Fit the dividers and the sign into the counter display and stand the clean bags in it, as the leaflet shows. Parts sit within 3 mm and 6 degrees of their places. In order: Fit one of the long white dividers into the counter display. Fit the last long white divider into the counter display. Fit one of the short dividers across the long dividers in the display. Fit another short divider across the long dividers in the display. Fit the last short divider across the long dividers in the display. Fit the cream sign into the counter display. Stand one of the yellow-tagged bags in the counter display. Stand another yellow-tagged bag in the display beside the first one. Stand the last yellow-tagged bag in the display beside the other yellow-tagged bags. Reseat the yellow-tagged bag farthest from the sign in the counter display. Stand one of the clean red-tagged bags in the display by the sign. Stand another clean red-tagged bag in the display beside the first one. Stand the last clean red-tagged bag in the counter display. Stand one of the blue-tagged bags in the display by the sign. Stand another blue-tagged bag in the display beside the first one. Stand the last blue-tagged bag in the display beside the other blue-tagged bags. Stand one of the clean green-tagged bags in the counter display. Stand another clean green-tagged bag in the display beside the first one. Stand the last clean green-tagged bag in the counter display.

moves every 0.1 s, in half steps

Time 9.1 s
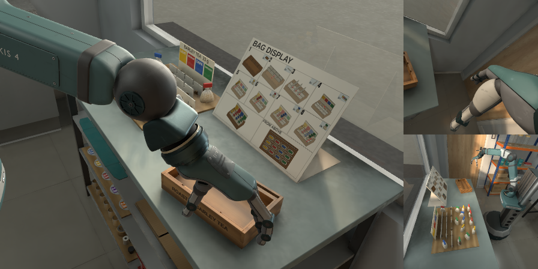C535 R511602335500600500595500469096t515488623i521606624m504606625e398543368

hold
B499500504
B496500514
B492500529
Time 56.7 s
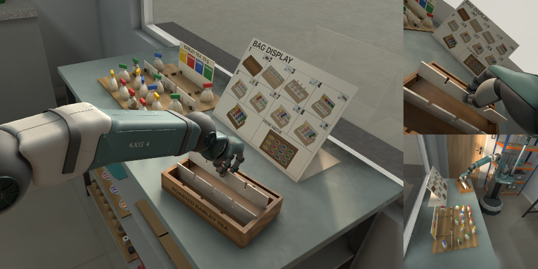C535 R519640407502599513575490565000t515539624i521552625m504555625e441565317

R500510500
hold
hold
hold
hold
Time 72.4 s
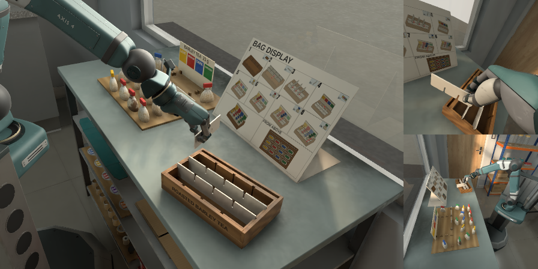C535 R502628427522593529582498443000t515540625i521553626m504554625e388538440

R481512410500520496500
R479512411499518497500
R476512416499518497500
R481508436499514497500
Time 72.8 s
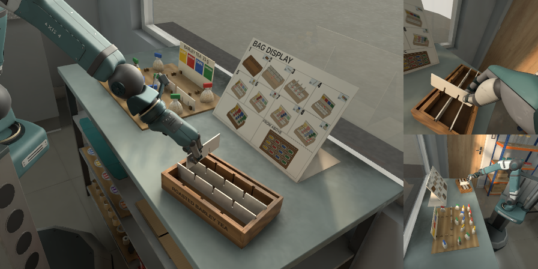C535 R498631410528593525573496432000t514540625i521553626m504554625e388538436

R486504455499508497500
R492502477498504499500
hold
R499500497
hold
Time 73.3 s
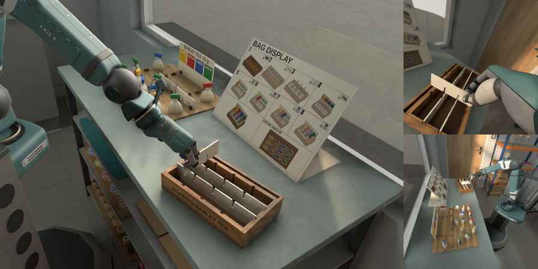C535 R496631406529592524572495430000t514540625i521553626m504554625e387538435

R500504500
R499518502
R499532502
R501534503
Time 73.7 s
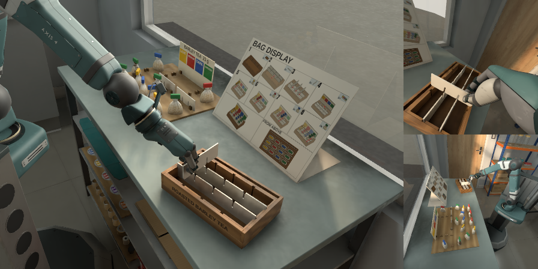C535 R496634406529593524572495430000t514540625i521553626m504554625e389539434

R502528501
R500522500
R498518499
R497514501
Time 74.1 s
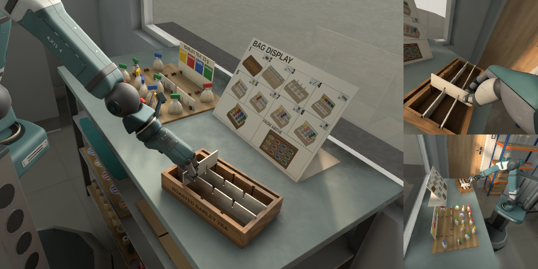C535 R496640406529593524572495430000t514540625i521554626m504554625e392540433

R497512501
hold
R500502500
hold
hold
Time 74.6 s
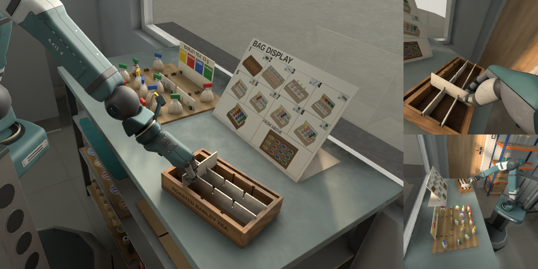C535 R496641406529592524572495430000t515540625i521553626m504554625e392540433

R499504502499498502500
R497508503
R497510503
R499508502
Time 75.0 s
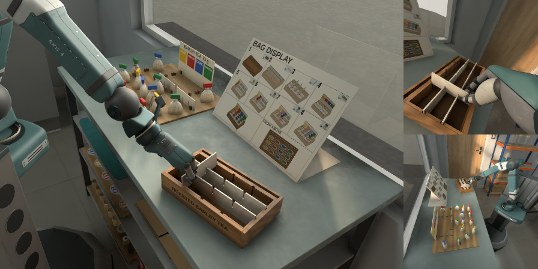C535 R496643407529593524572496431000t515540625i521553626m504554625e393540433

R500506500
R501508498
R501510498
R501510498
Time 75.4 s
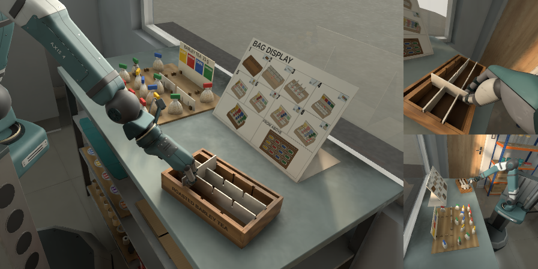C535 R496644406528593524572496431000t515540625i521553626m504554625e394541433

R501510498
R500512500
R500512500
R500512500
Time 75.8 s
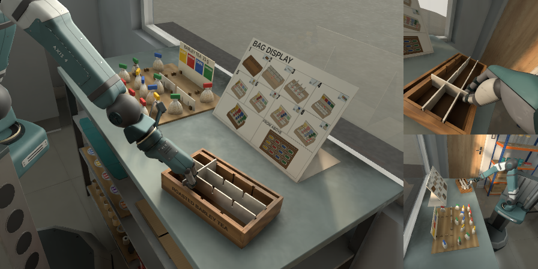C535 R496647406528593524572496431000t515540625i521553626m504554625e396542432

R500508500
R500508500
Rt500509497m500498500
R499506502500500500500
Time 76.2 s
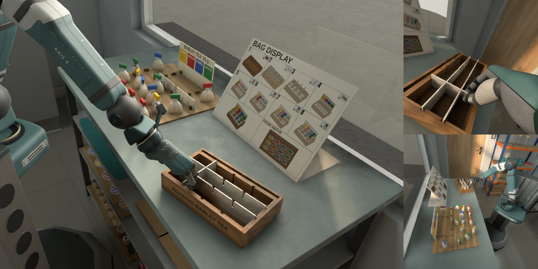C535 R496648406529593524572495431000t515540625i521553626m504554625e396542432

hold
hold
R500500500500500500500
hold
hold
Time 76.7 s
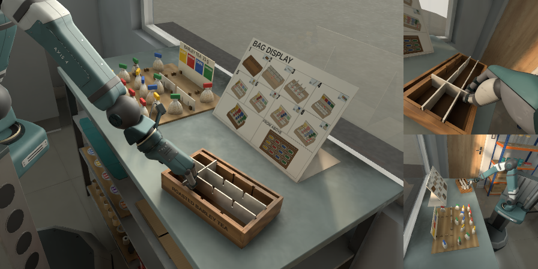C535 R496647406529593523573495431000t515540625i521553626m504554625e396542432

hold
R500500500
hold
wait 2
Ri500495499
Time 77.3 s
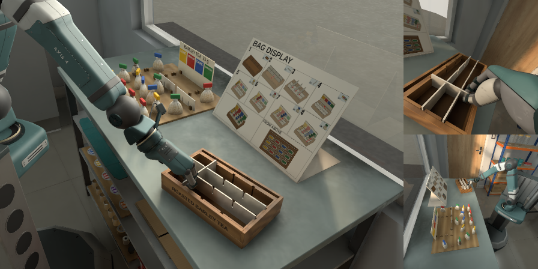C535 R496647406529593524573495431000t514540625i521554626m504554626e396542432

Rt500504499i500498499m500499499
Rt500499500i500501500m500501500
Rt500497500i500503500m500503500
Rt500496500i500505500m500505500
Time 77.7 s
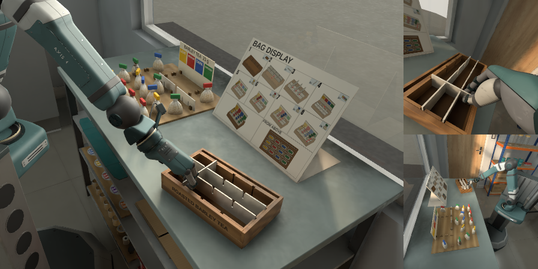C535 R496647406529593524573495431003t515538625i521556626m504555625e396542432

Rt500492499i500508499m500510500
Ri500506499m500510500
Rt501496500m500508500
Rm500505500
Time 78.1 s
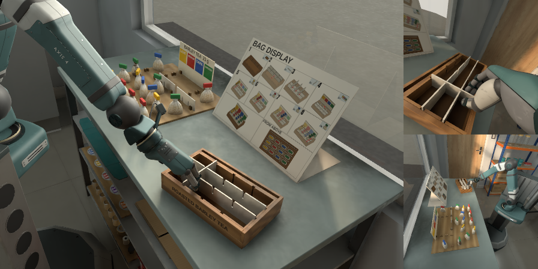C535 R496647406529593524573495431017t515531624i521562625m504564625e396542432

R500492500m500502500
R500478500
R506464502m500497500
R515458506502498501500t500499499i500501500
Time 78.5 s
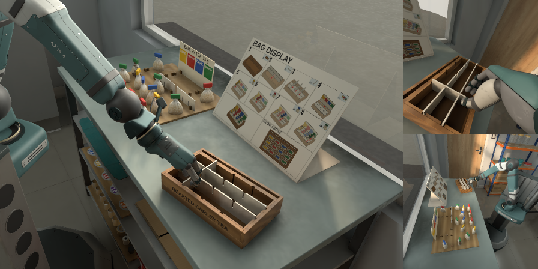C535 R497642407529593524573495431017t515531625i521562625m504565625e394541433

R542464513499494502500
R573478522499490502500
R592488528499488502500
R595492533499486502500
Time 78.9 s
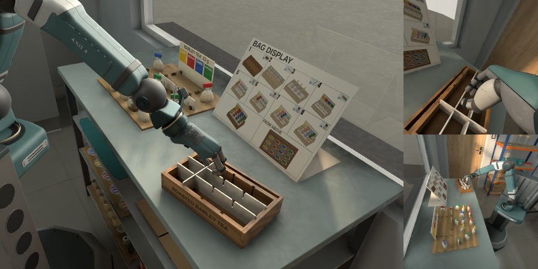C535 R513638411525593525578496437018t515530624i521563625m504564625e400544433

R592490538497486501500
R593490541497486501500
R592490545497488501500
R589490546499488502500
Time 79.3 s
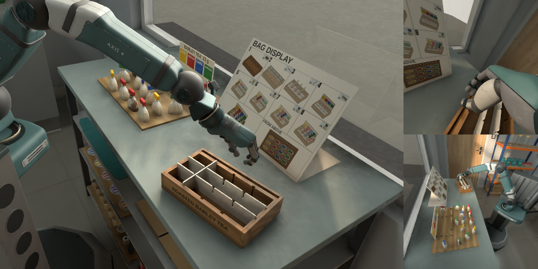C535 R532636420521594526584497445018t515530624i521563625m504564625e414553434

R587490547497488501500
R584492548498488499500
R566494540498492499500
R545494532500494500500
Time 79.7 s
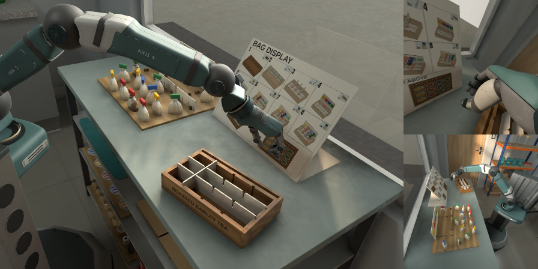C535 R547634428517595526587498451018t515530624i521563625m504564625e426564436

R525494519
R510498508
hold
hold
B500500501
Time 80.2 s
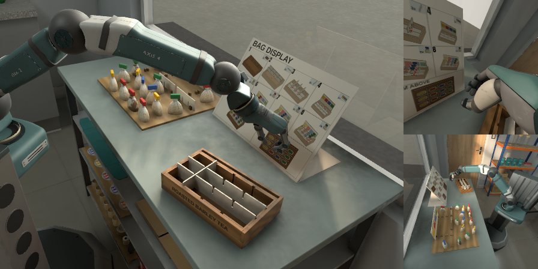C535 R550634431517595527588497452018t515530624i521563625m504564625e428567437

B497500506
B493500515
B488500525
B485500534
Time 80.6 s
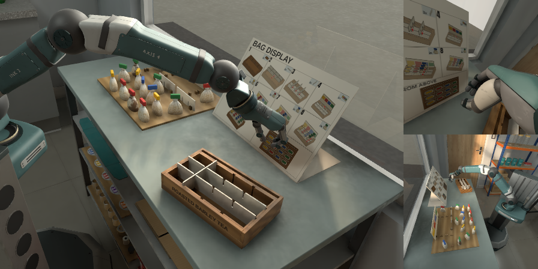C535 R549634436516595527590497456018t515530624i521563625m504564625e427567437

R499500502 B481499542
B477499550
B473499557
R500500500 B470498563
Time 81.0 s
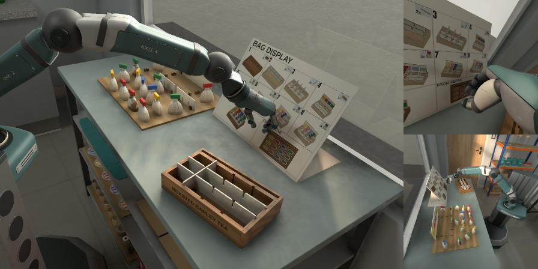C535 R546634451513595529594497467018t515530624i521563625m504564625e424567437

R499500502498498499500 B467498570
B465498574
R500500500500500500500 B464497578
R499500502 B463497581
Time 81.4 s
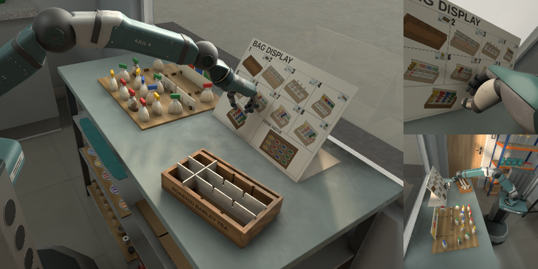C535 R533634480505595531600497492018t515530624i521563625m504564625e418567437

B462497581
B462497581
B462497581
B463497579
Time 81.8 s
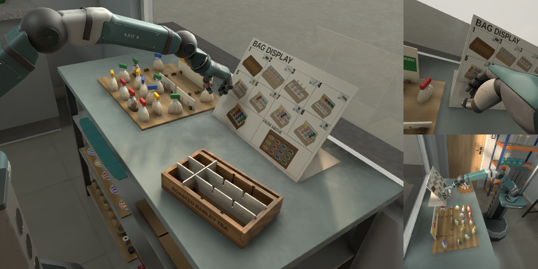C535 R513634506498595531599497516018t515530624i521563625m504564625e413567436

B464497577
B466497573
B468498567
B471498561
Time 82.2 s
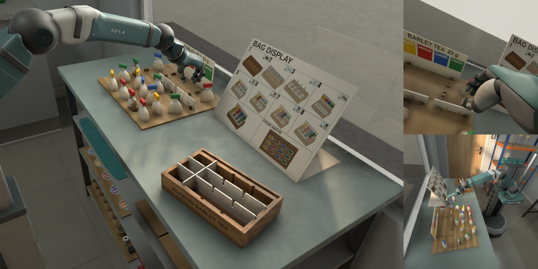C535 R490633523491595530593497538018t515530624i521563625m504564625e408567433

B474498555
R500500500 B477498548
B481499539
B486499531
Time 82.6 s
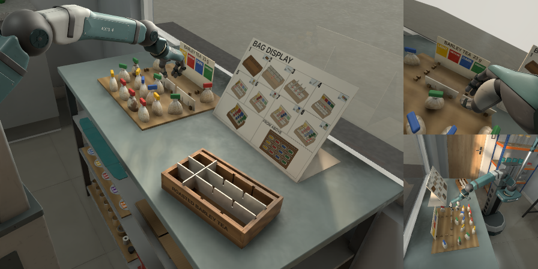C535 R474633532486595528586497551018t515530624i521563625m504564625e406567431

R499500502 B490499523
B494499515
R503500499
hold
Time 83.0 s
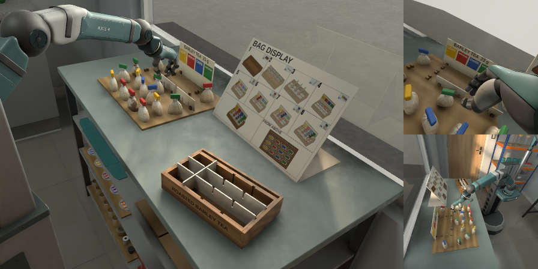C535 R469634534485595528584497555018t515530624i521563625m504564625e405567430

hold
hold
R508504512 B500500500
R515512526503500499500
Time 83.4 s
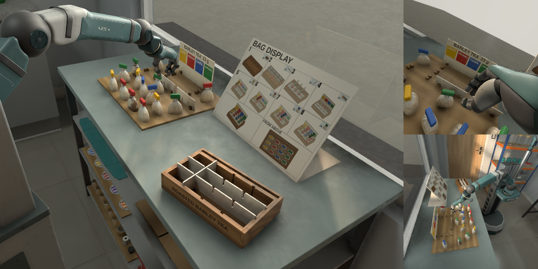C535 R469634535485595528584497555018t515530624i521563625m504564625e405568431

R524520540503500497500
R530522547504500495500
R528520542503500497500
R518514529503500497500
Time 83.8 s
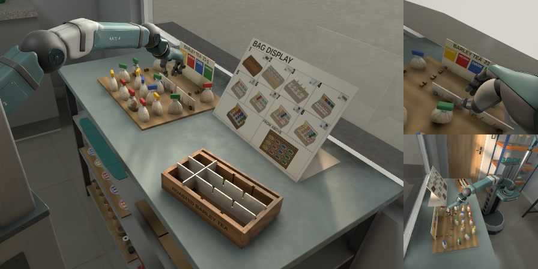C535 R475638543487595530583495555018t515530624i521563625m504564625e410581437

R509504515
hold
hold
hold
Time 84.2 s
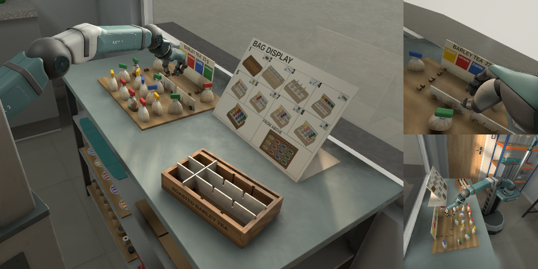C535 R476639546487594531583493555018t515530624i521563625m504564625e411584438

R500512500
R500526500
R500542500
R501550498
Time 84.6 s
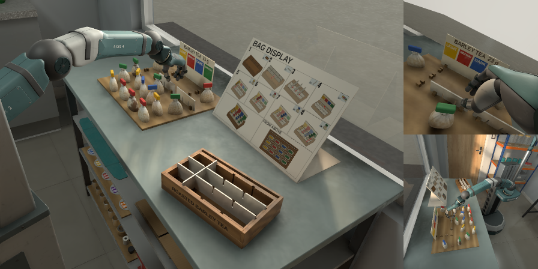C535 R476645546487594531583493555018t515530624i521563625m504564625e411585439

R501544498
R500528500
R498514499
hold
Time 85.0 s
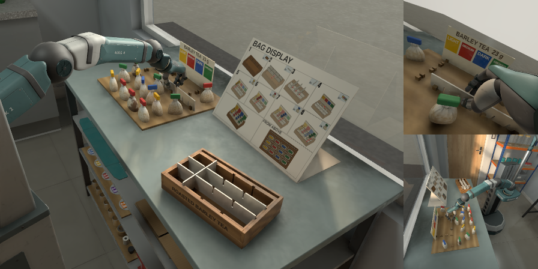C535 R476651546487594531583493555018t515530624i521563625m504564625e411587439

R500500500
Rt500504500i500496500m500496500
hold
Ri500496500m500495500
Rt500503500i500496500m500495500
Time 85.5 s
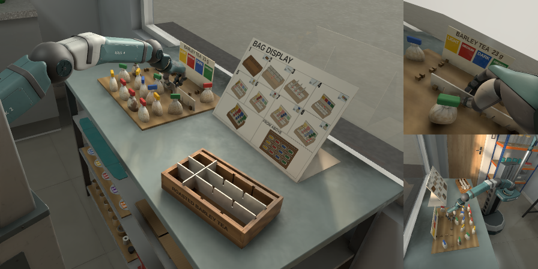C535 R476651546487594531583493555011t515534624i521559625m504560625e411587439

Rt500503500i500496500m500495500
Ri500496500m500495500
Rt500503500i500495500m500495500
Rt500503500i500495500m500495500
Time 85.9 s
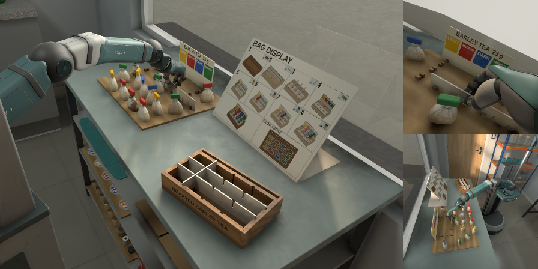C535 R476651546487594531583493555003t515537624i521555625m504554625e411587439

Rt500503500i500495500
Rt500501500i500499500m500500499
Rt500505498i499498498m500499498
Rt500506498m500499499
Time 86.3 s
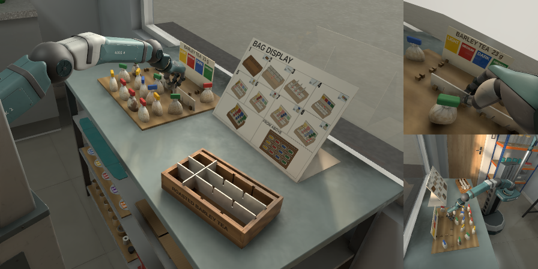C535 R476651546487594531583493555001t515537624i521553626m504553625e411587439

Rt500507498i500496498m500497499
Ri500496499
hold
hold
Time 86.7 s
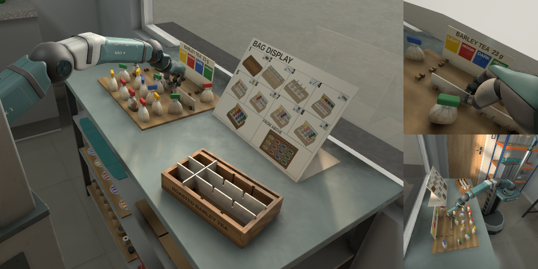C535 R476651546487594531583493555000t515538624i521553625m504552625e411587439

R500480500
R500460500
R500442500
R502432496
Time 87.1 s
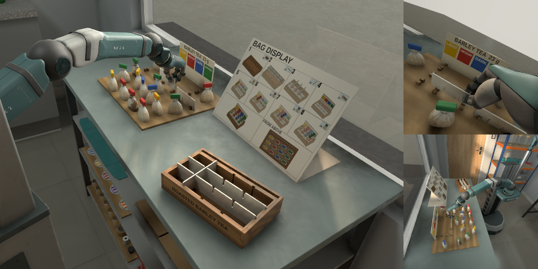C535 R476644546488594531583493555000t515538624i521553625m504552625e411585439

R506426476500504500500
R509430452501508503500
R513450423503512503500
R515476402503514503500
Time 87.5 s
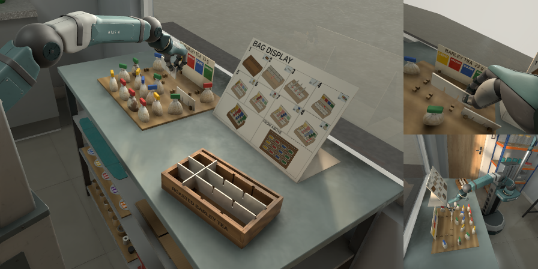C535 R478631539488594532585493552000t515538624i521553625m504552625e409572431

R513488391503516503500
R512490388502516505500
R507490390502516505500
R504490396501516503500
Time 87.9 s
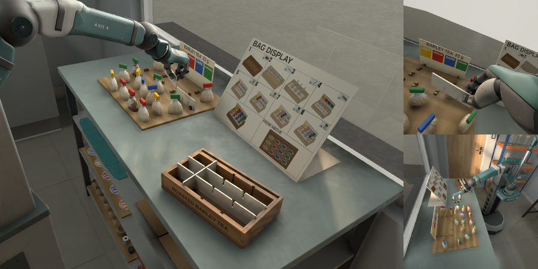C535 R480627513490592537592494539000t515538624i521553625m504552625e404555417

R503492415501514503500
R503496441501510503500
R502498470
hold
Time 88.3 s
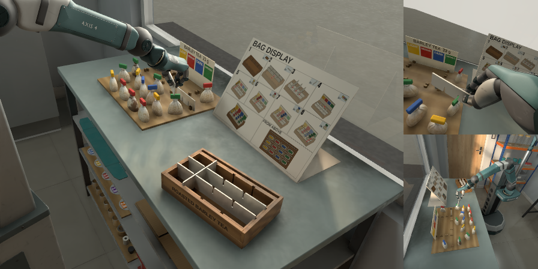C535 R481626500492592539594495532000t515538624i521553625m504552625e401549409

hold
hold
hold
hold
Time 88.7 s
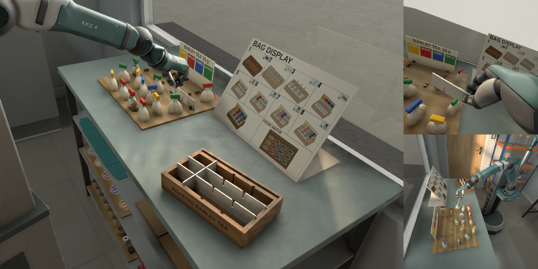C535 R481626500492592539594495532000t515538624i521553625m504552625e401549409

B502500495
B507500486
B512500475
R500500500 B516499465
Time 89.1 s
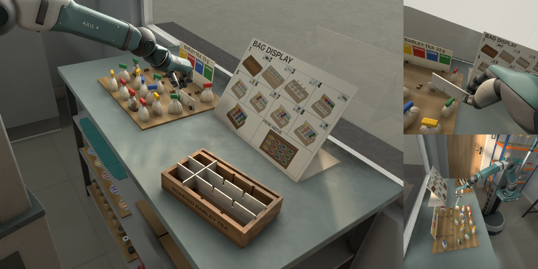C535 R485626497494592539596495527000t515538624i521553625m504552625e401549410

B521499456
R503500499 B525499449
B528499442
R501500498 B531498433
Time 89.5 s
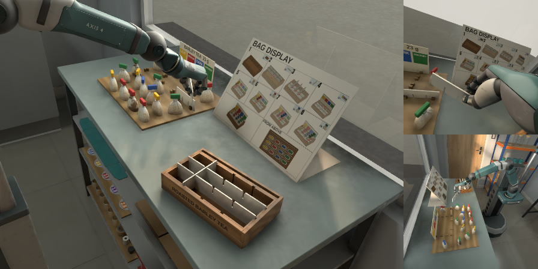C535 R498626485500592539599495511000t515538624i521553625m504552625e400549413

B534498427
B536498425
B537497422
B537497419
